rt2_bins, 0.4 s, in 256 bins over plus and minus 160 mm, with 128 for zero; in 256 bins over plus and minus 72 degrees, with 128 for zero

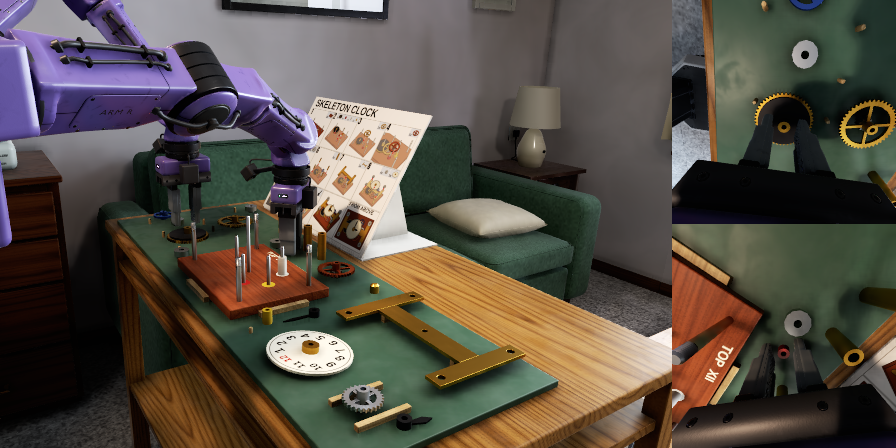R 585 72 820, 0 0 -100, 71 71 0, 26. L 445 255 846, 0 0 -100, 100 0 0, 28. Base. Camera 109 -820 1179, 52 80 -30, 84 -54 3

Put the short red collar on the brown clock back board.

0 128 128 127 128 128 128 255 128 128 128 128 128 128 178 128 128 128
